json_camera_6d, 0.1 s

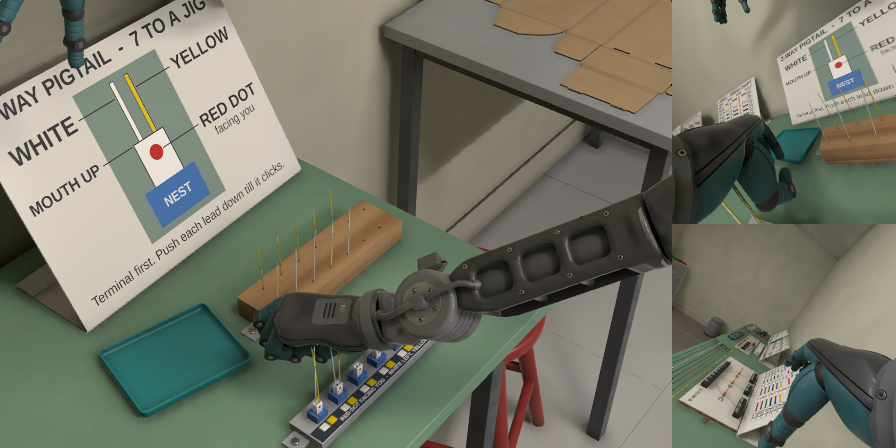R -305 -165 1033, -26 90 35, -61 13 -78, 96, tips 15 -12 123, 21 106 124, 4 106 125, -13 107 122. L -56 147 1212, -35 56 75, 92 36 16, 6, tips 18 -32 106, 18 -62 108, 6 -44 74, -10 -40 66. Base. Camera 941, -1 -77 -64
{"right": {"position": [-0.305, -0.165, 1.033], "rotation": [0.745, 0.420, -0.519, -0.614, 0.125, -0.780], "gripper": 0.096, "thumb": [0.015, -0.012, 0.123], "index": [0.021, 0.106, 0.124], "middle": [0.004, 0.106, 0.125], "ring": [-0.013, 0.107, 0.122]}, "left": {"position": [-0.056, 0.147, 1.212], "rotation": [0.177, -0.745, 0.643, 0.921, 0.355, 0.158], "gripper": 0.006, "thumb": [0.018, -0.032, 0.106], "index": [0.018, -0.062, 0.108], "middle": [0.006, -0.044, 0.074], "ring": [-0.010, -0.040, 0.066]}, "base": [0.000, 0.000, 0.000]}

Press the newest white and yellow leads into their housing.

{"right": {"position": [-0.304, -0.166, 1.034], "rotation": [0.745, 0.420, -0.519, -0.614, 0.126, -0.779], "gripper": 0.096, "thumb": [0.015, -0.012, 0.123], "index": [0.021, 0.106, 0.124], "middle": [0.004, 0.106, 0.125], "ring": [-0.013, 0.107, 0.122]}, "left": {"position": [-0.064, 0.147, 1.220], "rotation": [0.210, -0.760, 0.615, 0.835, 0.467, 0.292], "gripper": 0.006, "thumb": [0.018, -0.032, 0.106], "index": [0.017, -0.062, 0.108], "middle": [0.006, -0.044, 0.074], "ring": [-0.010, -0.041, 0.065]}, "base": [0.000, 0.000, 0.000]}
